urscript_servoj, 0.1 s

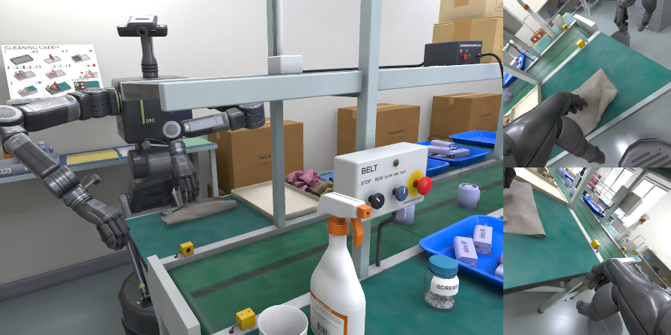R joints 85 63 -110 91 114 -19 -36, 528 -291 17, 11 11 -99, 73 66 16, 30, tips 15 24 124, 21 69 126, 4 69 125, -12 70 122, -28 72 109. L joints 83 13 -102 118 47 -91 108, 348 -33 51, -16 1 -99, -99 2 16, 90, tips 15 6 125, 21 -99 125, 4 -99 125, -13 -100 121, -28 -99 105. Torso joints 246. Base. Camera 1483 -398 461, -83 48 -27, 51 86 -5
servoj([1.4915, 1.0942, -1.9224, 1.5796, 1.9839, -0.3241, -0.6312]) # right
rq_move(175) # right
set_thumb([0.015, 0.024, 0.124]) # right
set_index([0.021, 0.069, 0.126]) # right
set_middle([0.004, 0.069, 0.125]) # right
set_ring([-0.012, 0.070, 0.122]) # right
set_little([-0.028, 0.072, 0.109]) # right
servoj([1.4569, 0.2185, -1.7827, 2.0679, 0.8169, -1.5962, 1.8894]) # left
rq_move(15) # left
set_thumb([0.015, 0.006, 0.125]) # left
set_index([0.021, -0.099, 0.125]) # left
set_middle([0.004, -0.099, 0.125]) # left
set_ring([-0.013, -0.100, 0.121]) # left
set_little([-0.028, -0.099, 0.105]) # left
set_torso([0.246])
set_base([0.000, 0.000, 0.0000])

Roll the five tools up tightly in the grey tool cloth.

servoj([1.4900, 1.0936, -1.9219, 1.5786, 1.9848, -0.3237, -0.6325]) # right
set_index([0.021, 0.070, 0.126]) # right
set_ring([-0.013, 0.069, 0.122]) # right
servoj([1.4926, 0.2424, -1.7831, 2.0718, 0.8145, -1.5820, 1.8751]) # left
rq_move(16) # left
set_little([-0.028, -0.100, 0.105]) # left
set_base([0.000, 0.000, 0.0001])
